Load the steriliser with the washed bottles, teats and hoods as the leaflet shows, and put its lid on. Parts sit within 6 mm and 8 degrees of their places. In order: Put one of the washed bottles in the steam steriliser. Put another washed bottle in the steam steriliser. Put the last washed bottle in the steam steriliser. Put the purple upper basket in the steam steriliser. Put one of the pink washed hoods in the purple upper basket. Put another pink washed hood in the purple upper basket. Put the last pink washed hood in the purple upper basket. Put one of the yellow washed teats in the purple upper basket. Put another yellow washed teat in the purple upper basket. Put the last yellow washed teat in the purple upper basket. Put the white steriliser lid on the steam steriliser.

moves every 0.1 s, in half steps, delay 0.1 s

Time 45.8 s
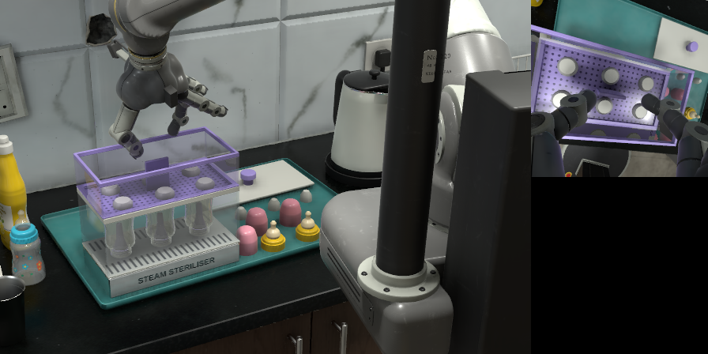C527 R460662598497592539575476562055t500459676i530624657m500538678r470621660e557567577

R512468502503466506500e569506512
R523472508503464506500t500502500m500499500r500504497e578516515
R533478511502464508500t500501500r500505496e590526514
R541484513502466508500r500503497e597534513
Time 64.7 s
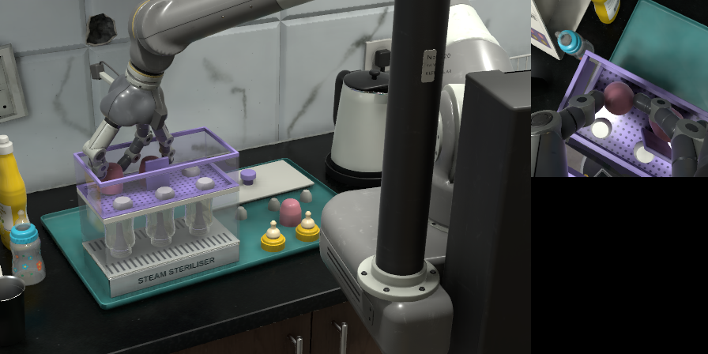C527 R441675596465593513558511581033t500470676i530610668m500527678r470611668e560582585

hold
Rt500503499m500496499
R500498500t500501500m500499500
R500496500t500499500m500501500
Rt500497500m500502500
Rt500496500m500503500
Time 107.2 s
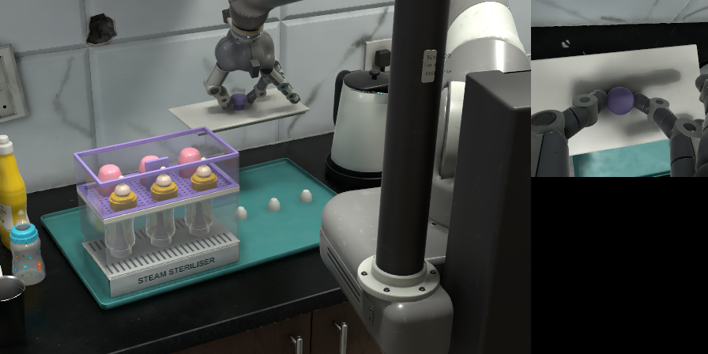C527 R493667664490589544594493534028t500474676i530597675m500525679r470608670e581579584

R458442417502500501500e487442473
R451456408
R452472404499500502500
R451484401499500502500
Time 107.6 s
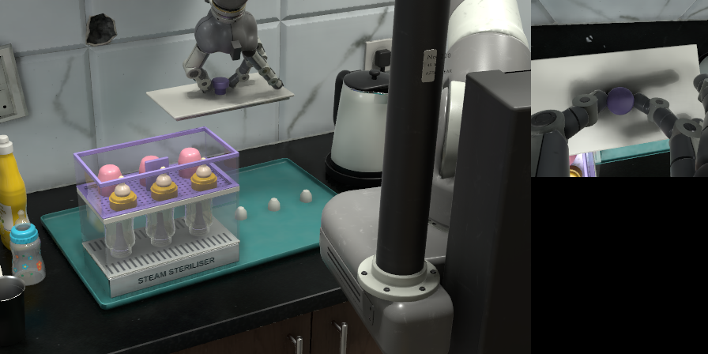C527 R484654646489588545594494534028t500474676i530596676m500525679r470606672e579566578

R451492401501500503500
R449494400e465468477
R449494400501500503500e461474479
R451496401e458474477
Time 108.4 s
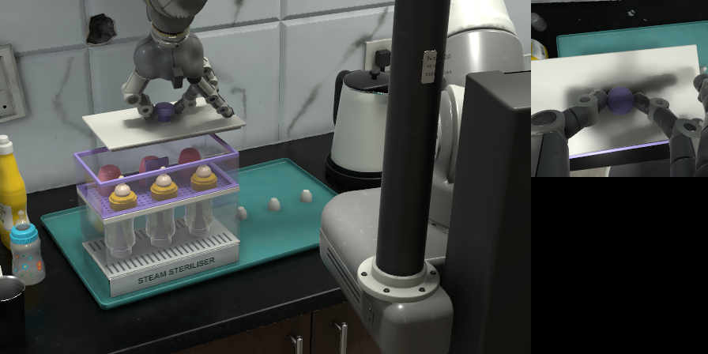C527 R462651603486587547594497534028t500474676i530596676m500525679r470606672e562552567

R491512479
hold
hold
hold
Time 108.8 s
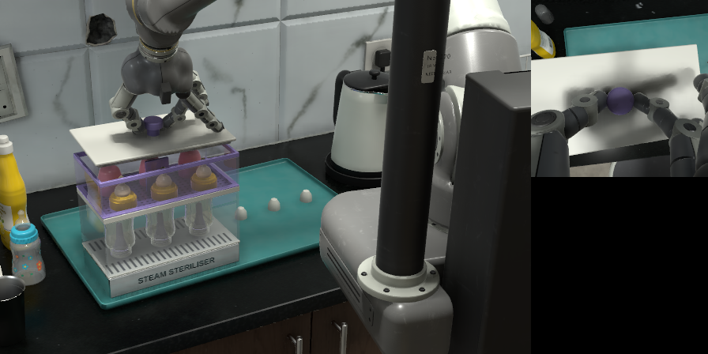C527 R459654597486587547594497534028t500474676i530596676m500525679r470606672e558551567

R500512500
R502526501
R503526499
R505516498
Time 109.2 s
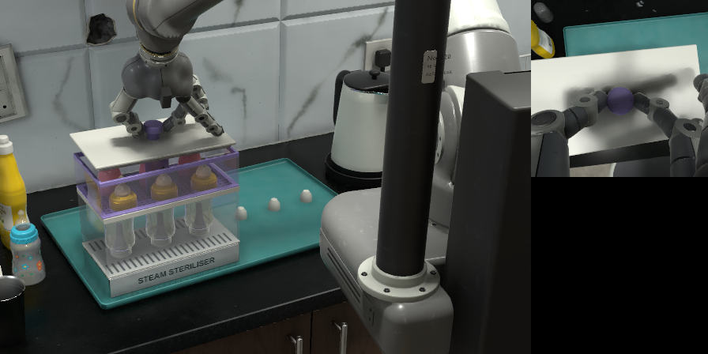C527 R459657597486587547594497534028t500474676i530596676m500525679r470606672e558553567

R508508498
R508504498499500497500
R504504500497500494500
R499506502495500493500
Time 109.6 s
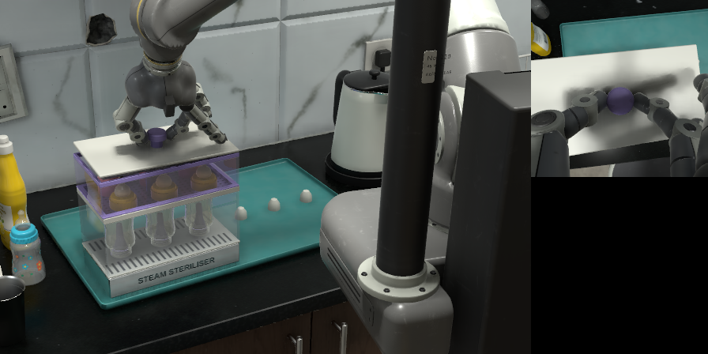C527 R461660597486587547594497534028t500474676i530596676m500525679r470606672e558553568

R496508503495500493500
R496508503497500494500
R496504503
hold
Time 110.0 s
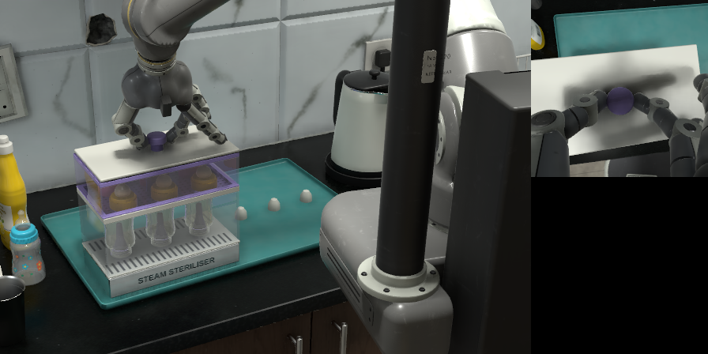C527 R460662597491589544594493534028t500474676i530596676m500525679r470606672e555555569

R501500498
hold
R500500500t500505498m500492497
Rt500502499m500497499r500501500
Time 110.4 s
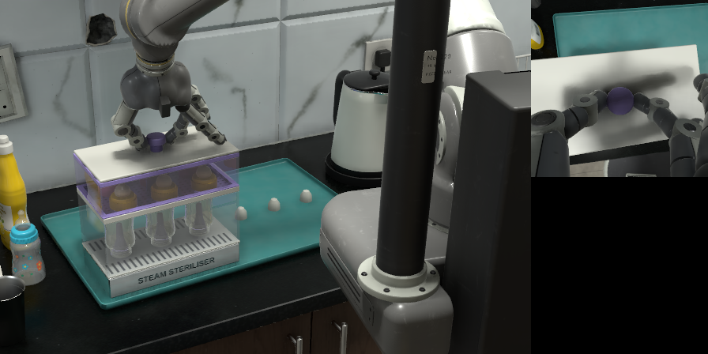C527 R460662597491589544594493534028t500474676i530596676m500525679r470606672e555556569

R500498500t500499500m500501500
R500496500t500498500m500502500
R500496500t500497500m500503500r500500501
Rt500495500m500504500r500498502
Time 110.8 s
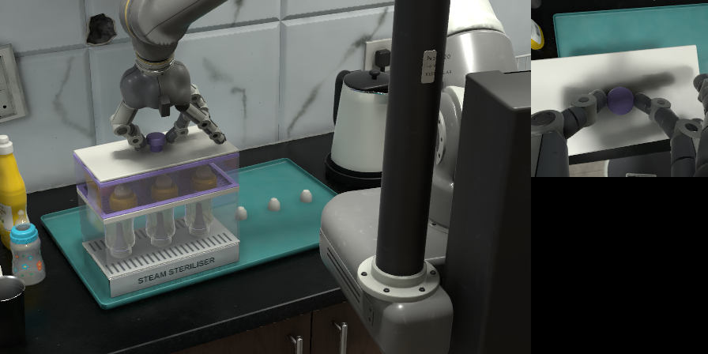C527 R460661597491589544594493534032t500472676i530596676m500527679r470606671e555555569

Rt500493500i500514493m500506500r500508494
Ri500517491r500508495
Ri500516490r500514490
R500496500i500514490m500501499r500511491
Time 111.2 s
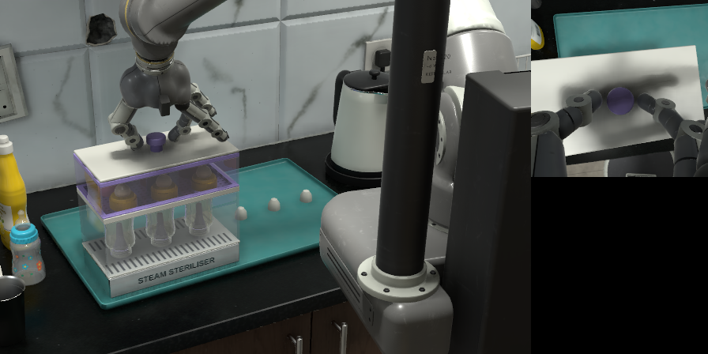C527 R460661597491589544594493534044t500466676i530609669m500533679r470612667e555555569

R500480500i500512490m500500499r500509493e509496500
R505462498t500497500i500509493m500503500r500507494
R520454492t500492500i500505496m500507500
R534450487
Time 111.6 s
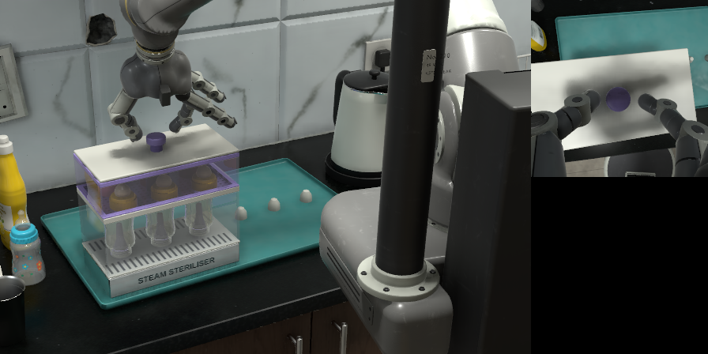C527 R460657597491590544594493534046t500464676i530622659m500534678r470623659e556554568

R554450479
R566452474m500502500e565454462
R569456473
R562460477
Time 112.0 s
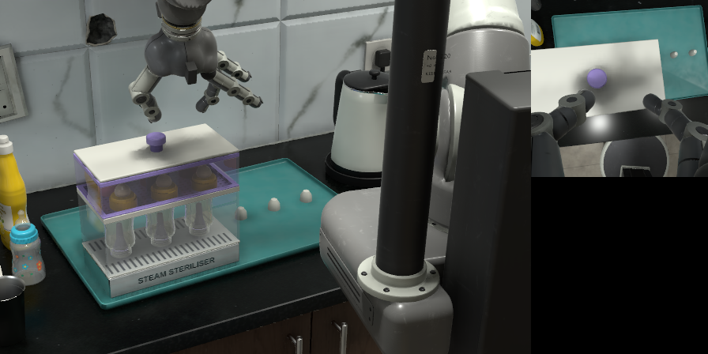C527 R471646593491589544594493534059t500458676i530624657m500540678r470624657e568544561

R547468480498500499500
R533478486
R516490495
R504498500
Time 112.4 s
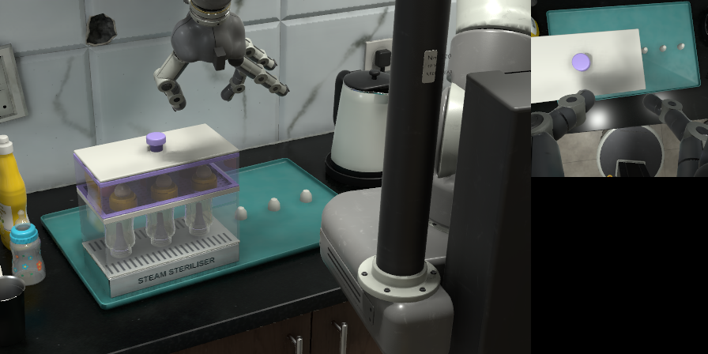C527 R482639588490589544594493534060t500457676i530624657m500540678r470624657e579537552

hold
hold
hold
hold
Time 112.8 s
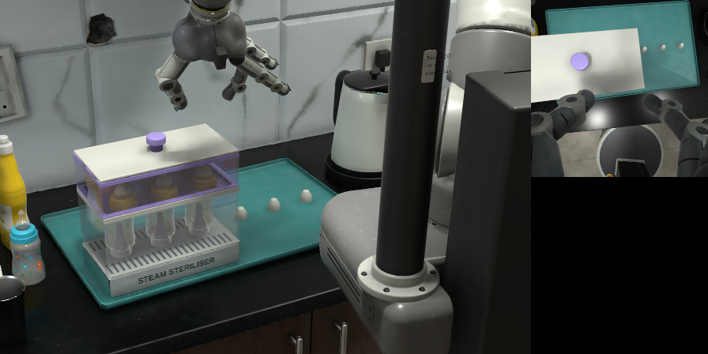C527 R482639588491590543594493534060t500457676i530624657m500540678r470624657e579537552

hold
hold
hold
hold
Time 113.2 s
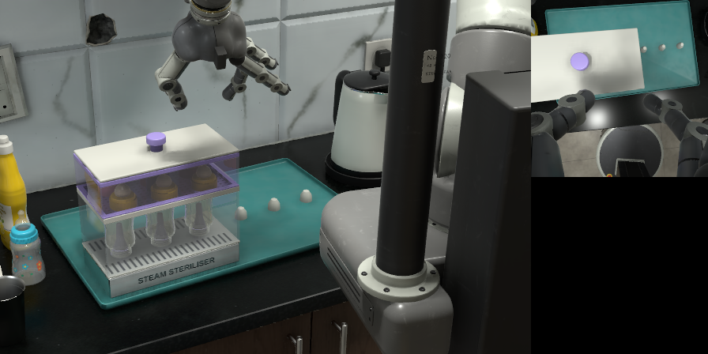C527 R482639589491590543594493534060t500457676i530624657m500540678r470624657e579537552

hold
hold
hold
hold
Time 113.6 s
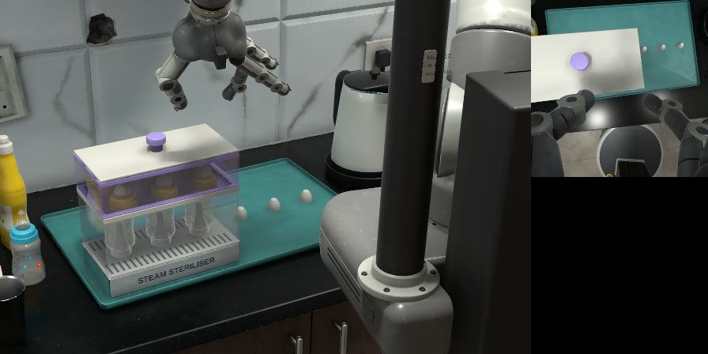C527 R482639589491590543594493534060t500457676i530624657m500540678r470624657e579537552

done
